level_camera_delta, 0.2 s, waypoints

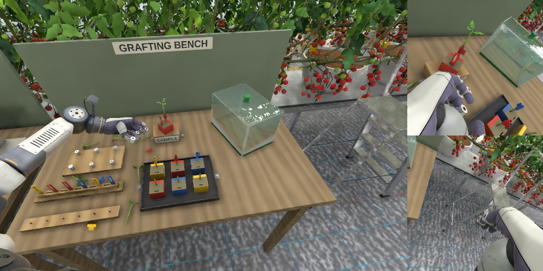R 588 252 118, 0 100 0, 26 0 97, 96, tips 15 -12 123, 21 106 124, 4 106 125, -13 107 122, -28 104 102. L -225 503 496, 81 45 -38, -29 -27 -92, 16, tips 18 -25 107, 17 -69 108, 6 -43 74, -10 -40 66, -21 -39 60. Base. Head 15 45. Camera 664, 0 71 71, 100 0 0

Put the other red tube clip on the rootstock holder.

R500500500500500500500 L493511519485500537500t500500500i500500499m500500499r500500500l500500500 B500500500
